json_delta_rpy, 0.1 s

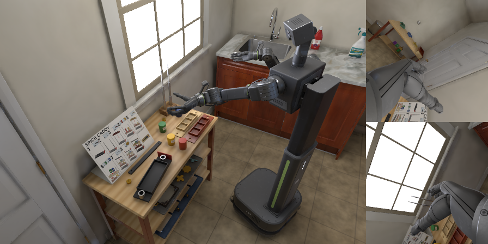R 487 -9 492, 34 93 9, 87 -28 -41, 81, tips 13 -10 103, 18 89 104, 3 90 105, -11 90 102, -24 88 86. L 259 680 562, 78 61 12, 58 -79 22, 81, tips 13 10 103, 18 -89 104, 3 -89 105, -11 -90 102, -24 -88 86. Base. Camera -511 1196 1217, 61 -46 -64, -62 -78 -4

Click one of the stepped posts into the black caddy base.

{"base": {"forward": 7.5, "left": 4.7, "turn_left": -3.2}}
